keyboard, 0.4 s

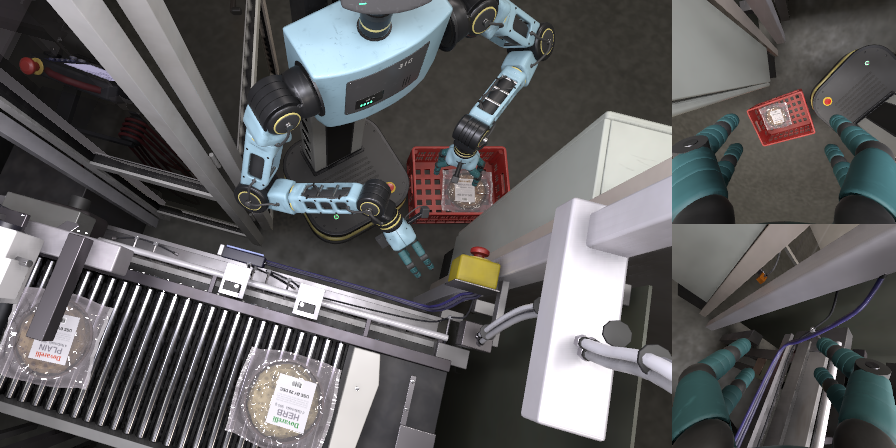R 215 1152 189, 54 66 -52, 18 -69 -70, 68, tips 19 -42 131, 19 42 131, -19 42 131, -19 -42 131. L 359 1251 457, 11 99 -9, -92 14 36, 94, tips 18 55 131, 19 -55 131, -19 -55 131, -19 55 131. Camera 2010, 1 97 24, 100 -1 0

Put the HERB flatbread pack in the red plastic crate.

R> a34 r43 s25 k6 e14 j5 L> a17 r41 s36 k5 e7 j13
